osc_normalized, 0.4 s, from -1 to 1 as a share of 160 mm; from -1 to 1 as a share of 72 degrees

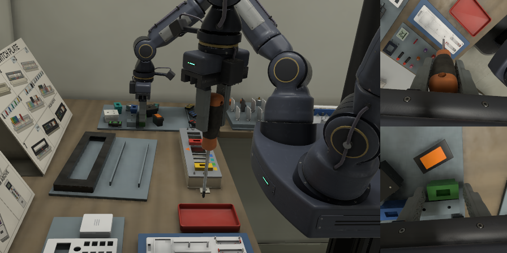R 478 -373 45, 0 0 -100, 3 100 0, 56. L 364 251 281, 0 0 -100, -79 -61 1, 33. Base. Camera 481 869 529, -12 -91 -38, -99 10 7

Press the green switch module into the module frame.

[-0.003, -0.005, -0.012, 0.000, 0.000, 0.000, 0.70, 0.000, 0.000, 0.000, 0.000, 0.000, 0.000, 1.00, 0.000, 0.000, 0.000]
